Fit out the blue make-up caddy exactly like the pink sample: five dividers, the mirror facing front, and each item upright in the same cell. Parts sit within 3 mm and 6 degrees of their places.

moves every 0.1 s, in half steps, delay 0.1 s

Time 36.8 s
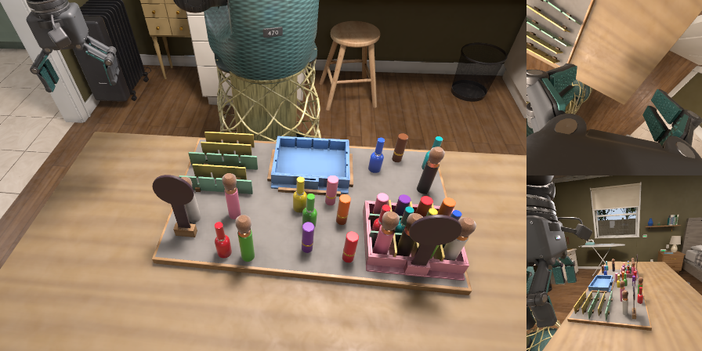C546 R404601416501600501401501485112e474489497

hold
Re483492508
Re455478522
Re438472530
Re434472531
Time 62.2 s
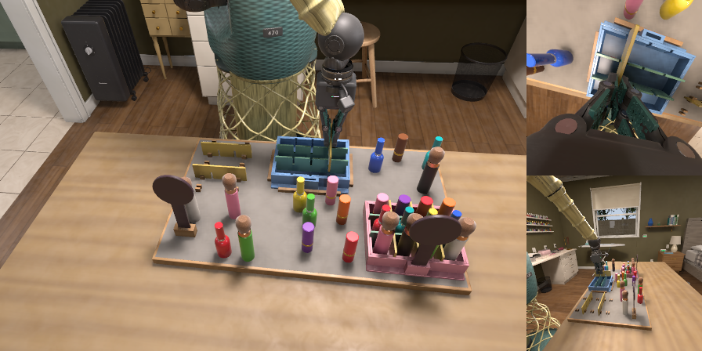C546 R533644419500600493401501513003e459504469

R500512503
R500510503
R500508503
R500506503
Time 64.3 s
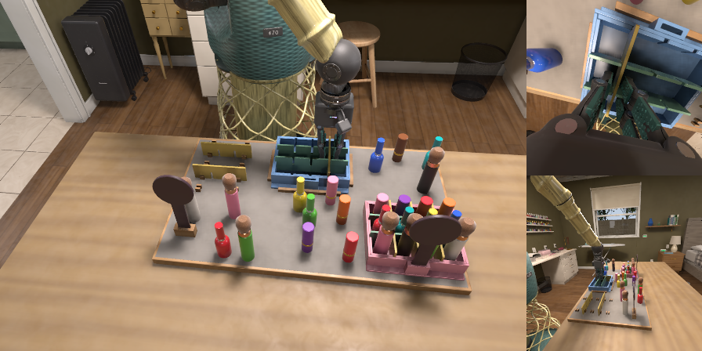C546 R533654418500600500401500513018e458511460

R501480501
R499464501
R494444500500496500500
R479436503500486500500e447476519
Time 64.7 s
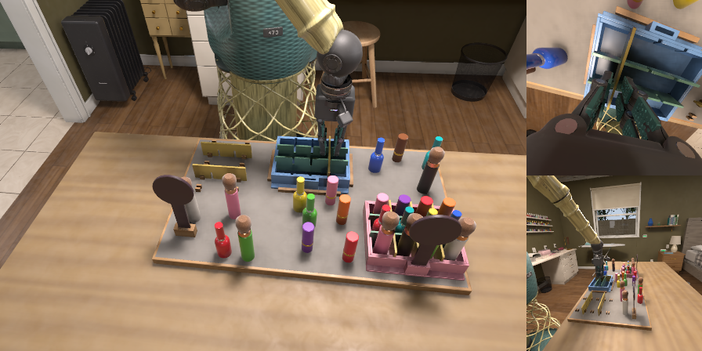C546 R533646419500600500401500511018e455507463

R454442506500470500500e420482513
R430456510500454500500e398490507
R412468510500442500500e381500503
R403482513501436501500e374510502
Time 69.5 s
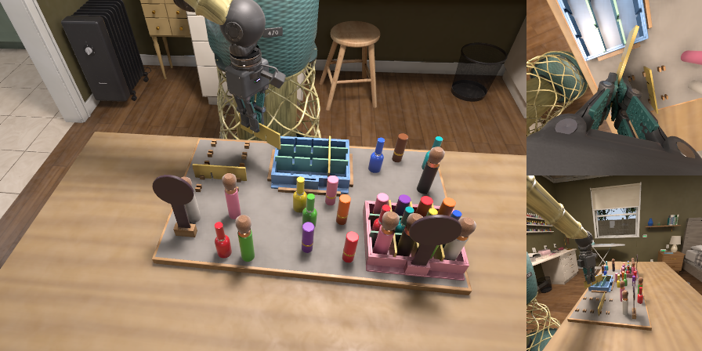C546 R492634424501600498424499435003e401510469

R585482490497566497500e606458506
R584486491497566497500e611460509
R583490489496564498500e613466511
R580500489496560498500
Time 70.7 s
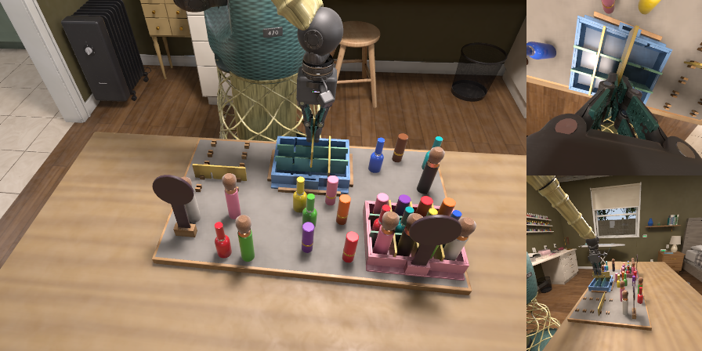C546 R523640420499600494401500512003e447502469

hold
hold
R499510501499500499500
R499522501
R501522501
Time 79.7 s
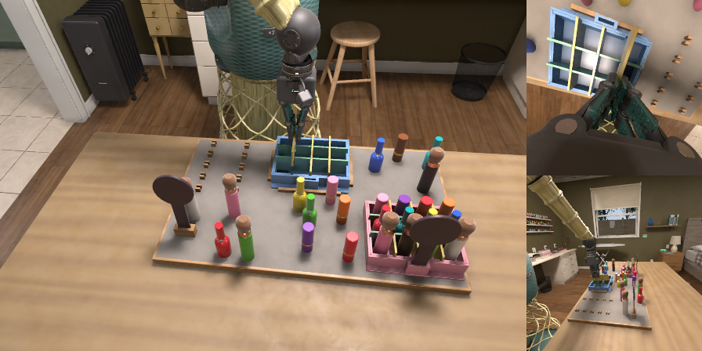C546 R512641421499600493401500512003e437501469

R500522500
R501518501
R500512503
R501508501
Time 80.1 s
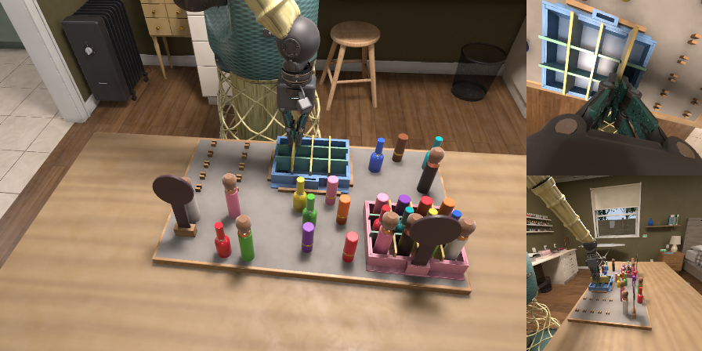C546 R512646421499600493401500512003e440502468

R501506501501500499500
R501506504
R500504503506500500500
R499502499510500499500e473522476
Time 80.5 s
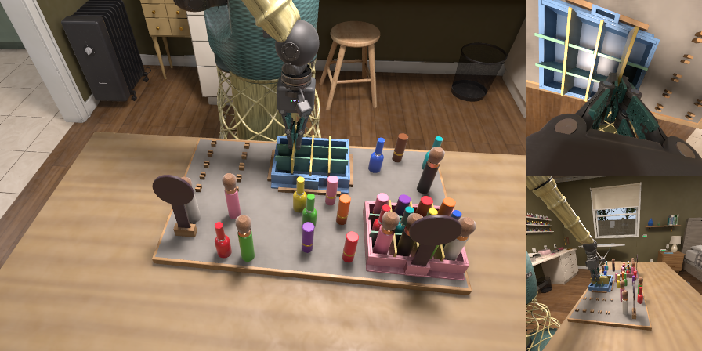C546 R512647422499600495401500512003e439503467

R500506497510500499500
R500512497507498499500
R501520499
R501524499
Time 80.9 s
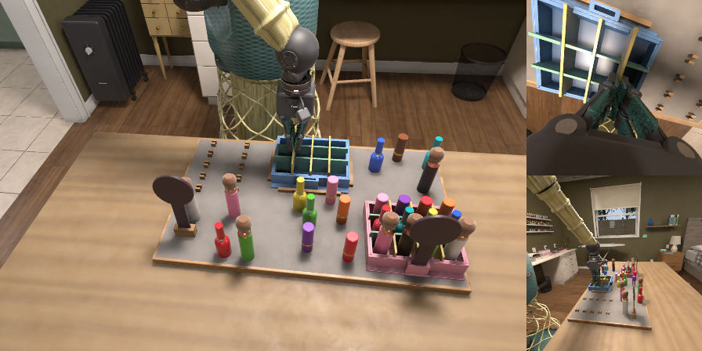C546 R512649421500600500401500512003e436507463

R500524500
R500518500
hold
R501502501500500500500
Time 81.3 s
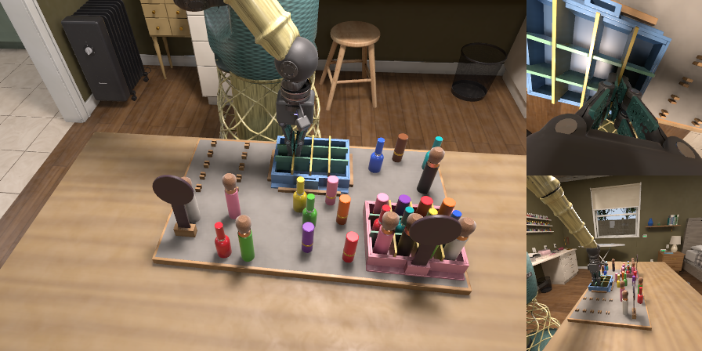C546 R512653421500600500401500512003e438509461

hold
hold
R501502501500500500528
Re493506495
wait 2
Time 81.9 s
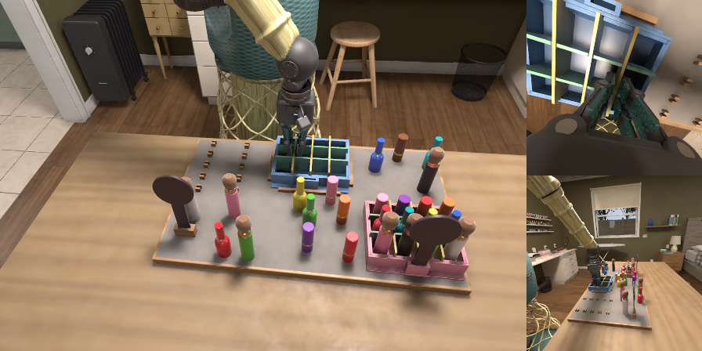C546 R512654421500600500401500512032e438510460

hold
hold
R500492500
R499478499
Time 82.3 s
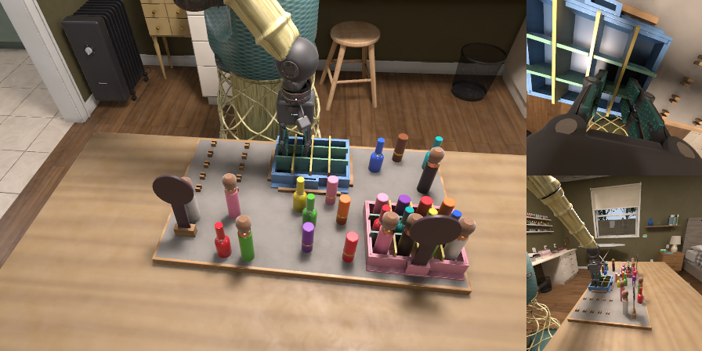C546 R512653421500600500401500512034e437509460

R502458496500498500500
R505436493500492500500
R512430478500478500500
R523436454500458500500e461520481
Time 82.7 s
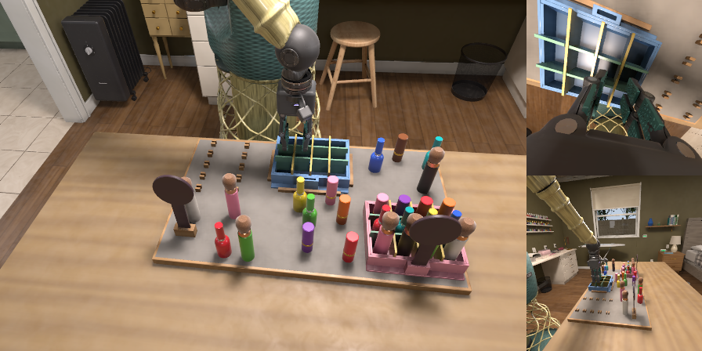C546 R513642420500600500400500507034e432507464

R531452433501440501500e468544459
R534470425501430501500e482556448
R537482422500428500500e495560445
R539488424499428499500e504562445
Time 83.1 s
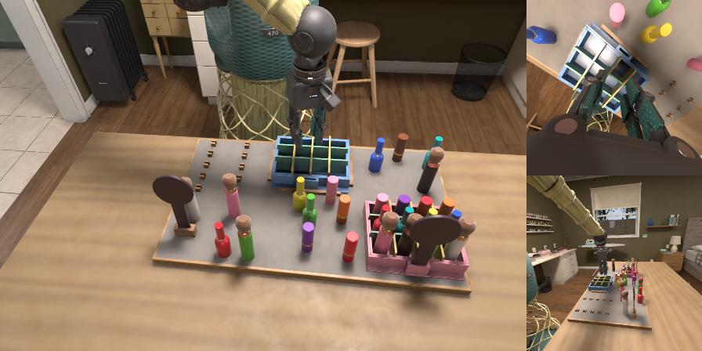C546 R520633405500600501408500462034e428518453

R537494422499426499500e509564448
R536498421500428500500e516564450
R537500422499428501500e523566451
R539506424497428500500
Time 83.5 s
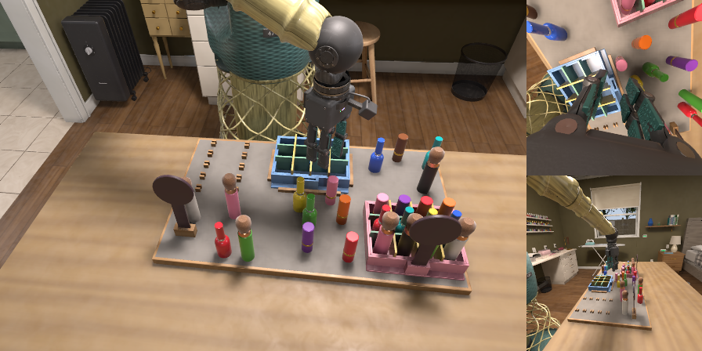C546 R527631390500600501436501423034e430529445

R534514431499434499500
R527524443499448499500
R519530461497464500500
R509530483497482500500
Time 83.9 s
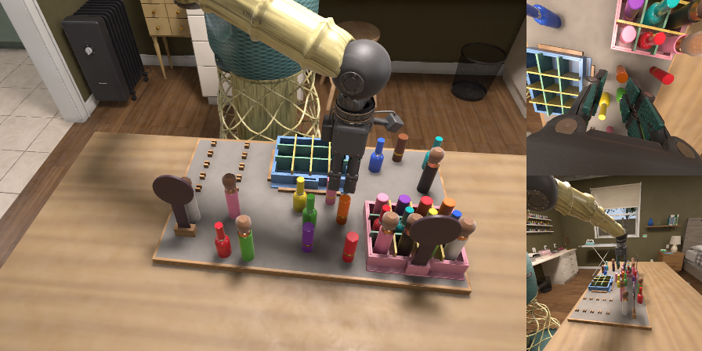C546 R534634375500600501480501402034e436542436

R503522497
hold
hold
hold
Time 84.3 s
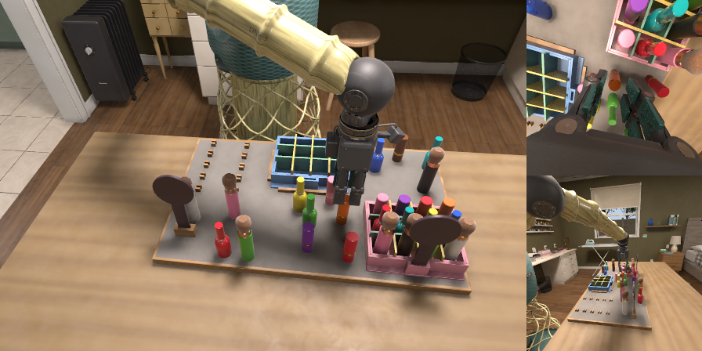C546 R535639373500600500488500401034e438545434

R500506500e496510496
R500516500501500499500
R500528500
R500534500
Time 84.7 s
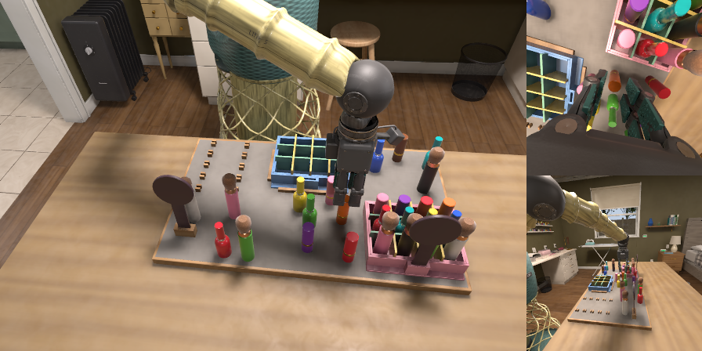C546 R535641373500600500488500401034e438547433

R501528501
R501518501
R500508500
hold
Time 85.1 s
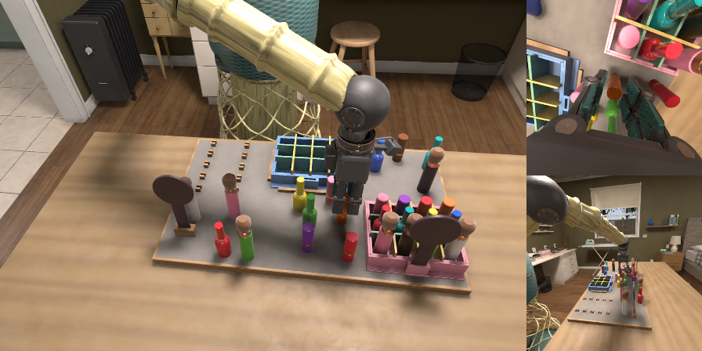C546 R535646373500600500488501401034e438549433

R500500500
hold
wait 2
R500500500500500500482
hold
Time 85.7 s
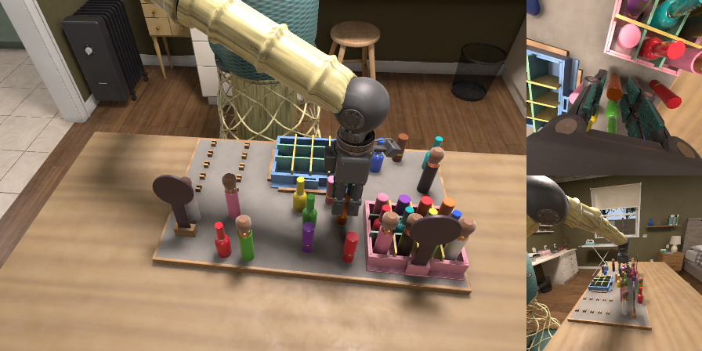C546 R535647373501600500488500401028e438549432

hold
hold
R501492501
R501480501500500500496
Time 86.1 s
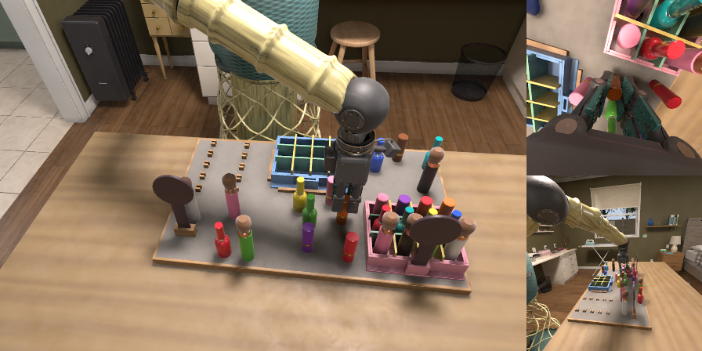C546 R535647373500600500488501401020e438549432

R500458503e494482508
R501432507e491472514
R502410520e489456521
R504398537e486446529
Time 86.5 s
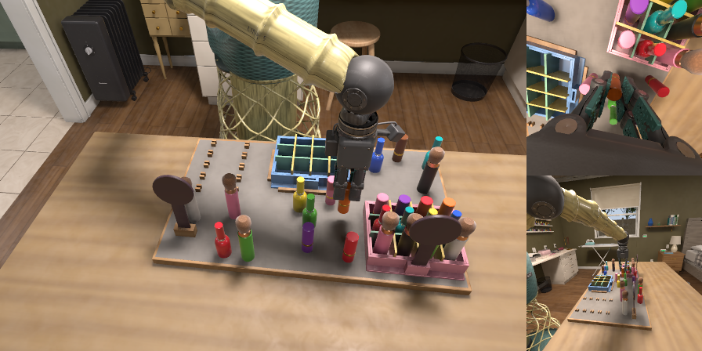C546 R535632375501600500488500401020e436542436

R506408560e483442535
R508432585e479444536
R508464604e479450533
R509492611501500501500e483460529
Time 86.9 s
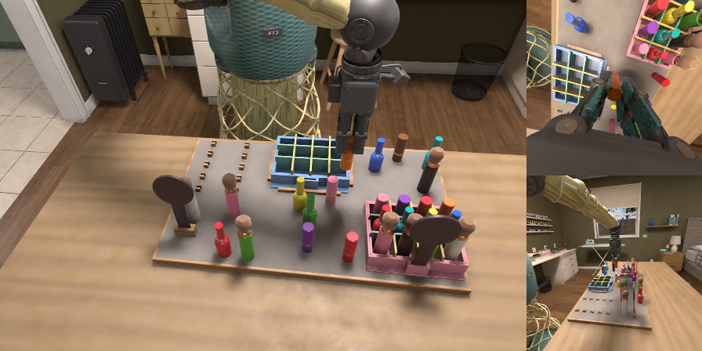C546 R537617392501600499488500401020e432530444

R511514615e489468524
R511528615e493474520
R510542602e501482513
R506556581e507496502
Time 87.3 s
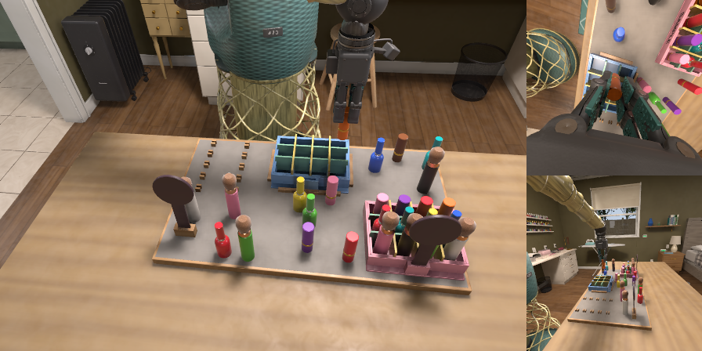C546 R538623416500600499488499401020e430523448

R505556550e509506495
R502544523e509510492
R501526507e505508493
Re502504496
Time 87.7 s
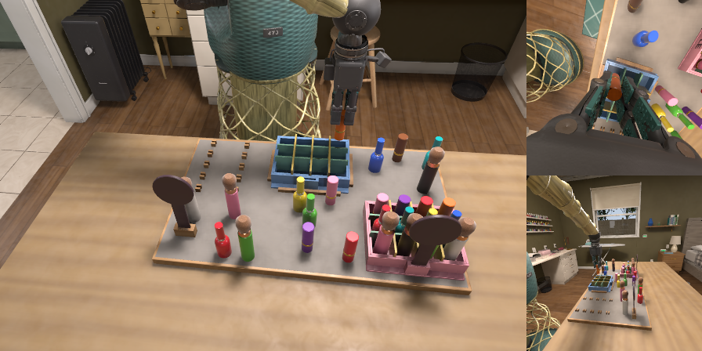C546 R539632423500600500488500401020e432524447

hold
hold
R500512500
R499528499500500497500
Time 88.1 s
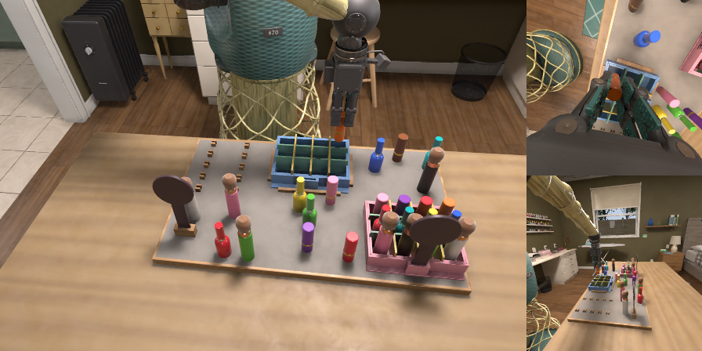C546 R539633423500600500488500401020e432525447

R500546500
R500556500e512524484
R501546499e512522484
R500530500e507514490
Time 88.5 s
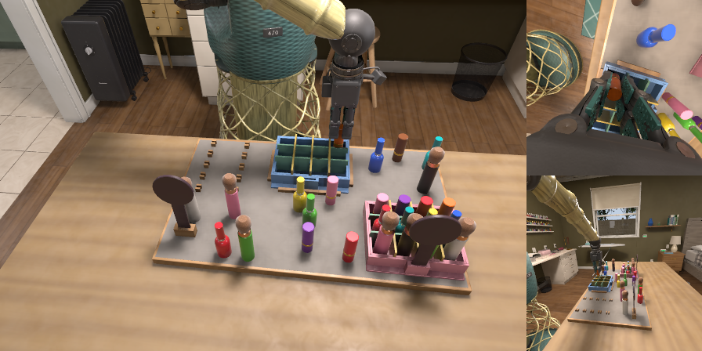C546 R539644423501600500488501401020e434529444

Re503504497
R501502501
hold
hold
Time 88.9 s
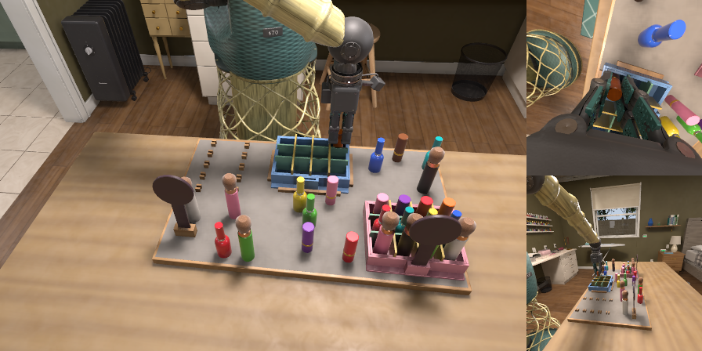C546 R539645423501600500488500401020e435530443

R501502501500500500514
hold
hold
R500498500
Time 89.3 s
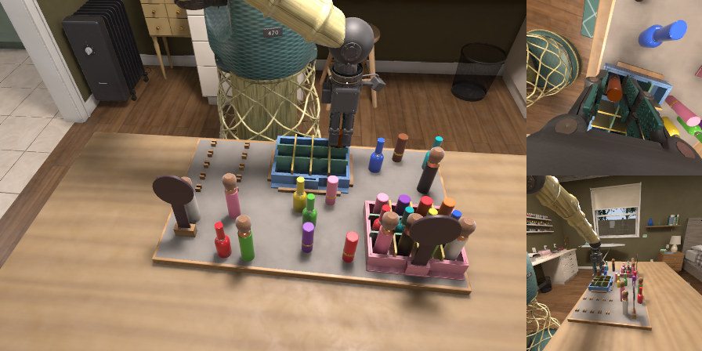C546 R539646423501600500488501401034e435530443

R500496500
R500486500
R501472499
R500456492
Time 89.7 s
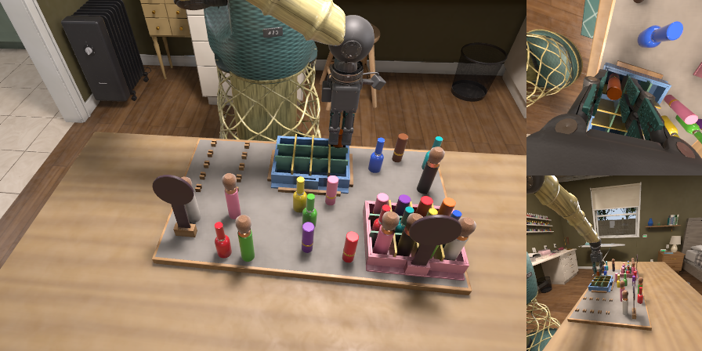C546 R539642423501600500488501401034e434529444

R498446477e484490509
R497450446e486504499
R494462413e493516490
R495476394e502526482
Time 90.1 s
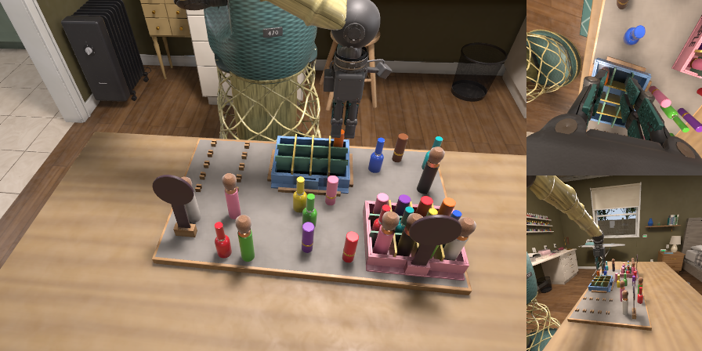C546 R538633414501600500488501401034e432528445

R495486385499500501500e510534475
R495492382e517538474
R494498381e522542474
R492502382e528542474
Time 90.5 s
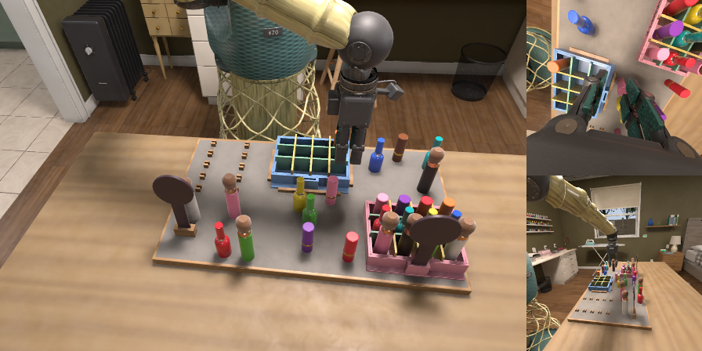C546 R537630386501600501488501401034e435537439

R494504381e534546472
R495510385e539552472
R495516388e545556472
R496524406e542554475
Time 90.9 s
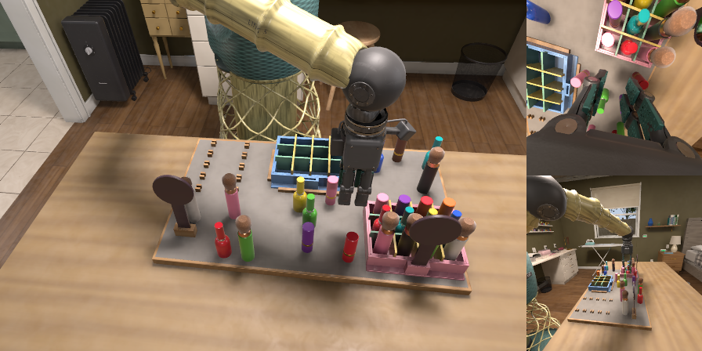C546 R536631360501600501488502401034e443549432

R497530429497500503500e536546483
R500532462
R502528487
R500516500
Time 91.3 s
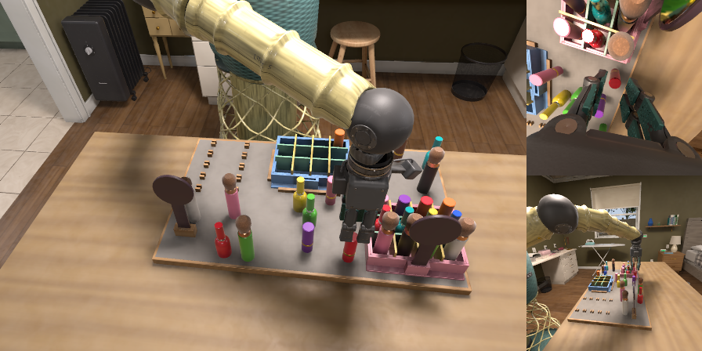C546 R535637350500600501488501401034e448556430

hold
hold
hold
R501506499499502499500
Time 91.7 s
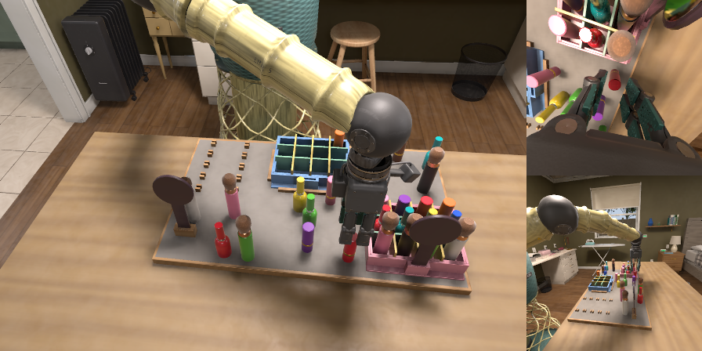C546 R535639350500600500488500401034e448557429

R501516499
R500528500
R500534500
R500528500
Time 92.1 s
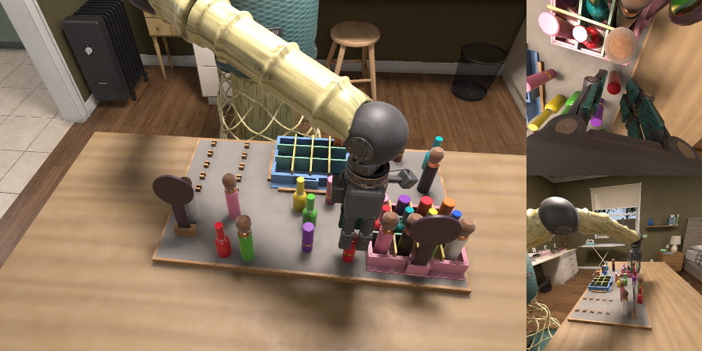C546 R535644350500600500487500401034e448559429

R501518501
R501508501
hold
R500500500
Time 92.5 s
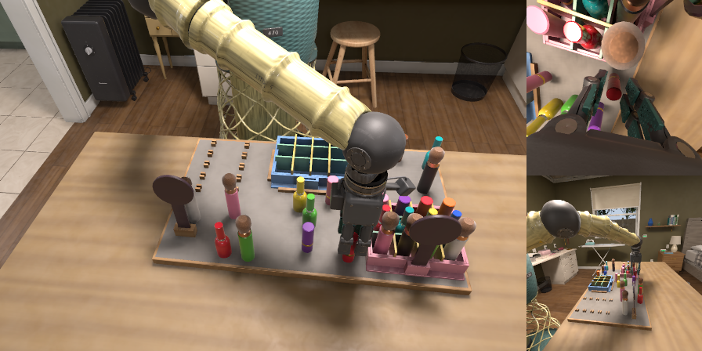C546 R535647350500600500487500401034e449560428

hold
hold
hold
R500500500500500500482
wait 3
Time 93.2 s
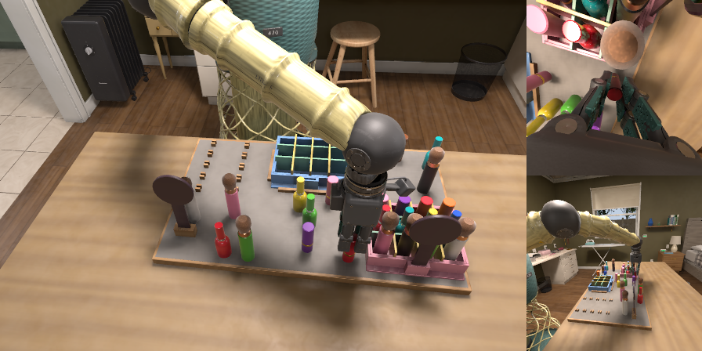C546 R535647350500600500487500401020e449560428

R500492503
R500480503e493496501
R500458508
R499438523
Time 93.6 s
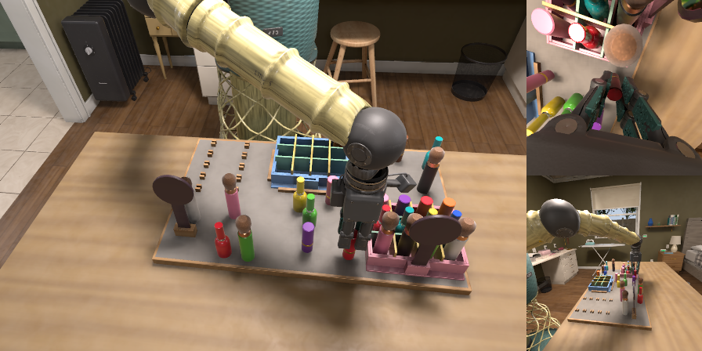C546 R535642350500600500487500401020e447558429

R496426549
R492428578e453432529
R490442599e445434532
R491460609e446438533
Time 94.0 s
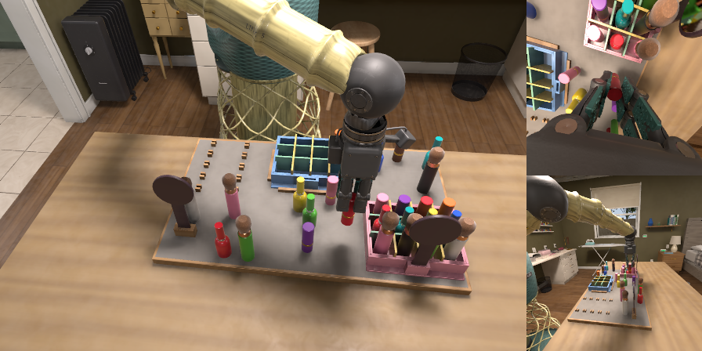C546 R534628366500600499487499401020e438543435

R492472616e449444533
R492482619e455450533
R490490620e457454534
R490494620e463460531
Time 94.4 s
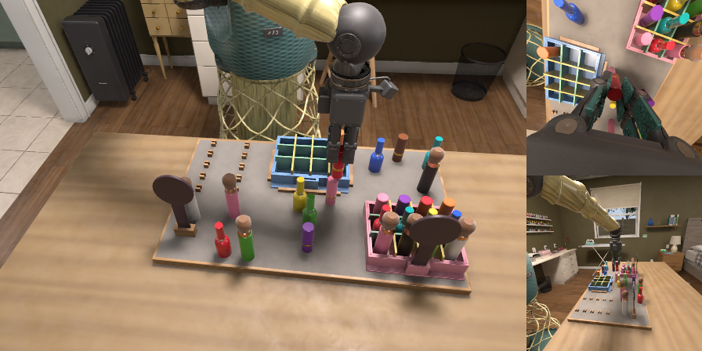C546 R531623392500600498487499401020e428531443

R491500617e469462531
R491506617e475466529
R492518607e482474522
R493532587503498500500e492486512
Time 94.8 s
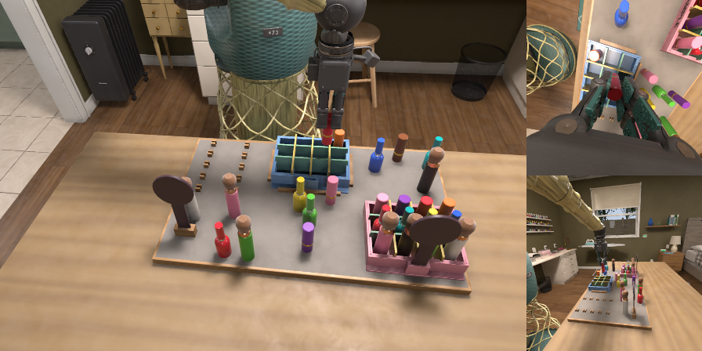C546 R529625416500600499487499401020e422523449

R496540558e500498503
R500536527e506506495
R500524508e506508492
R501510501e502506496
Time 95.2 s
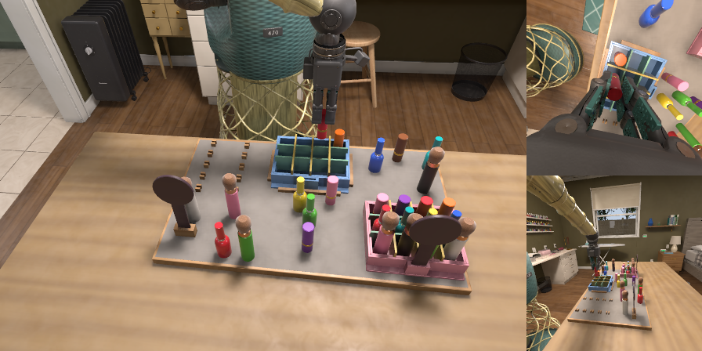C546 R528631424500600500488500401020e422523450

R500502500
hold
hold
R501512501497502500500
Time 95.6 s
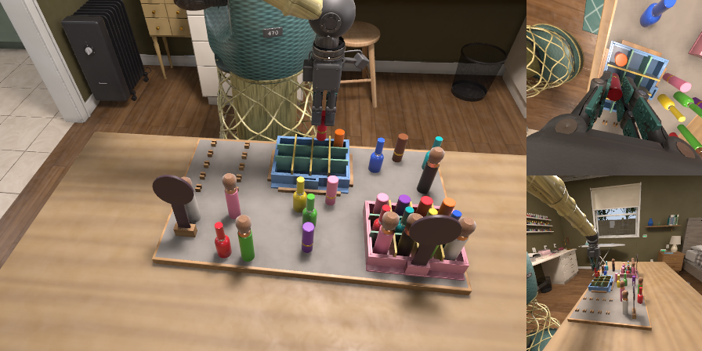C546 R528632424500600500488500401020e422524449

R501528501
R500546500499500499500
R500556500e511522482
R500546500e509520483
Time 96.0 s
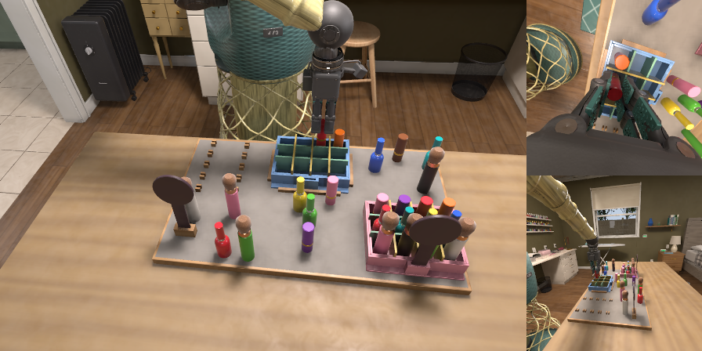C546 R528641424501600499487499401020e425526447

R500528500e506512489
R500512500
hold
hold
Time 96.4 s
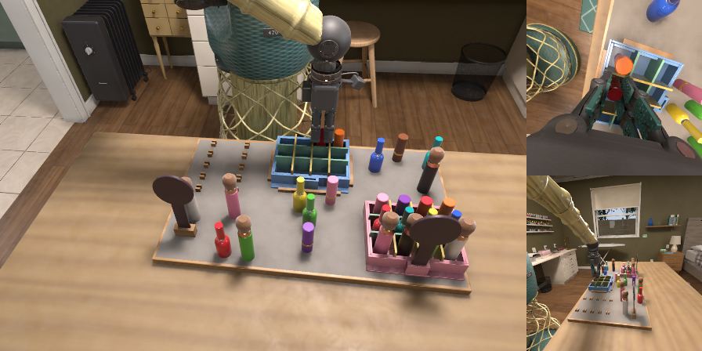C546 R528645424501600498487499401020e425528446

R500502500500500500514
hold
hold
hold
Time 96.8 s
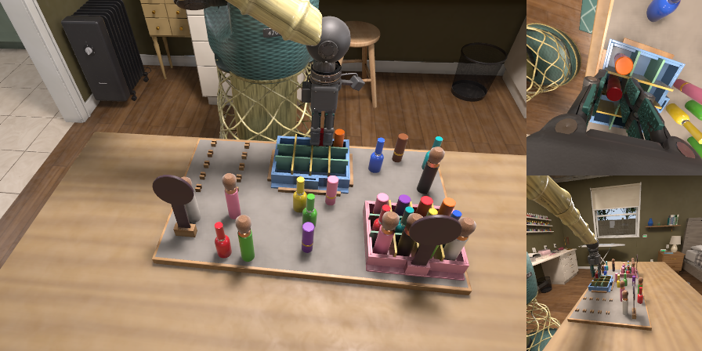C546 R528646424501600498487499401034e425528446

R500492500
R500480500
R500464497
R499450490e487486512
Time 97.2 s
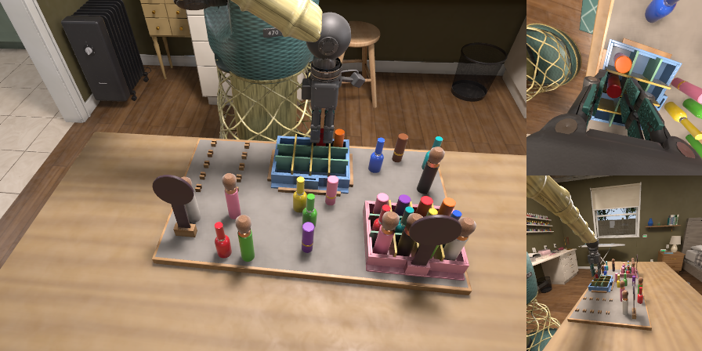C546 R528641424501600498487498401034e424526447

R494446467e480496508
R486454434e480508499
R481468409501500501500e485520489
R481480396e492528480
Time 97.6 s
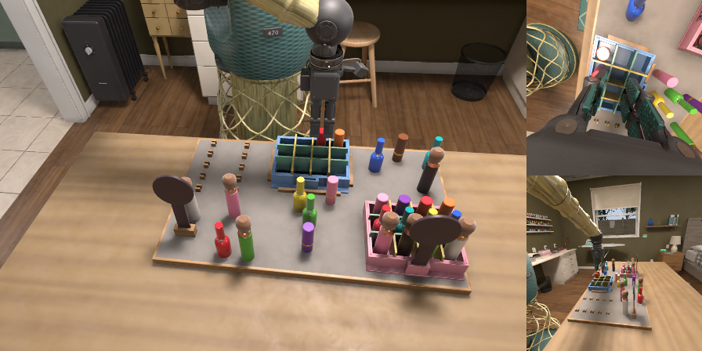C546 R526632414501600499487499401034e421526448

R479490389e498532477
R478496387e502534476
R479500389e510538475
R479502389e514538474
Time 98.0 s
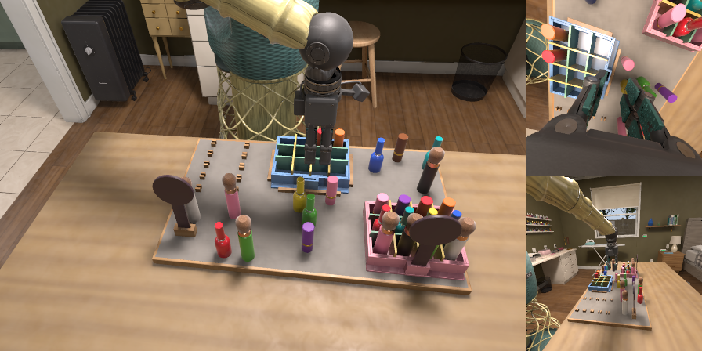C546 R521630386501600500487500401034e420535441

R479508389499500501500e521542473
R478512390e524546470
R482520403500500500500
R486528423
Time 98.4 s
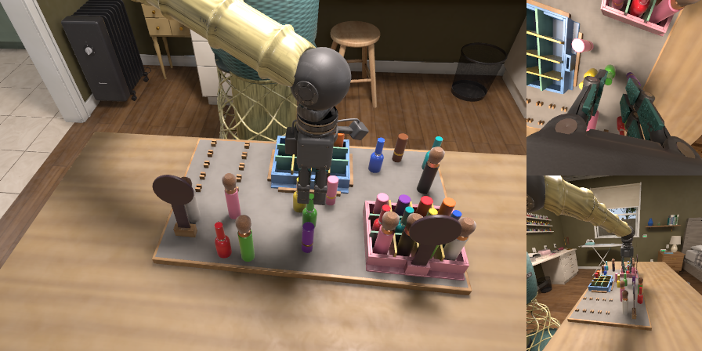C546 R517631365500600501487501401034e424543437

R492532450
R497530479
R500522497
R501510501
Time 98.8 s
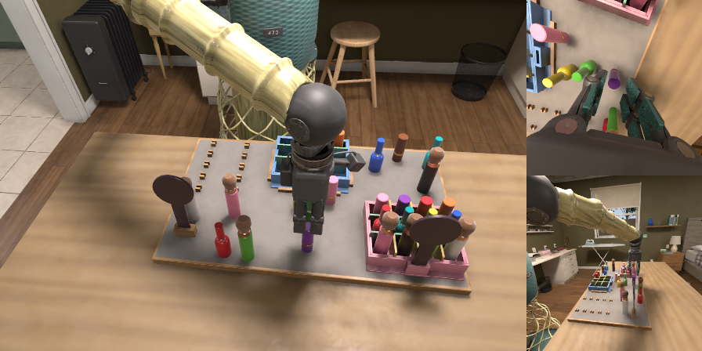C546 R515638356501600501487501401034e428550433

hold
hold
hold
R501506501
R501514501499500501500
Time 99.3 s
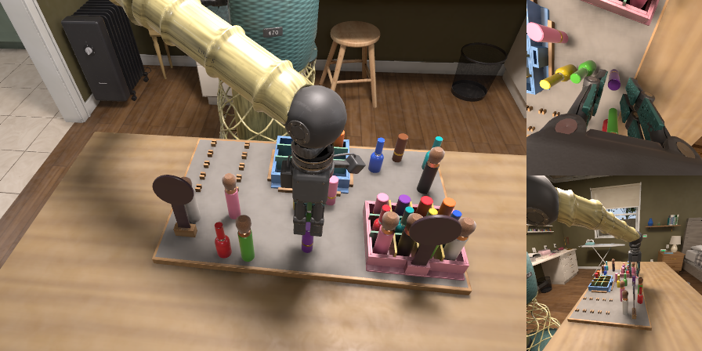C546 R515639356500600500487500401034e428550433

R500526500
R501534499e500520492
R500530500
R500518500
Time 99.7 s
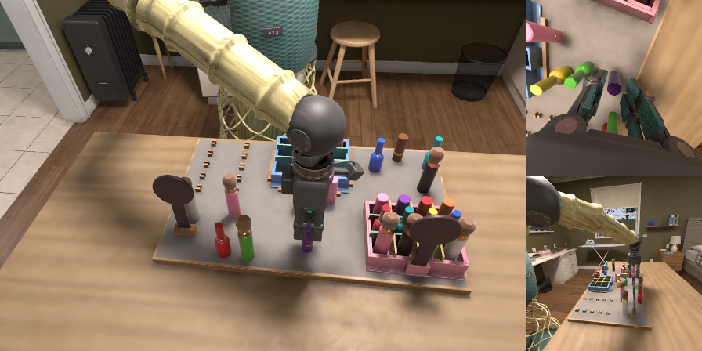C546 R515644356500600500487500401034e428552432

R501506501
hold
hold
R500500500
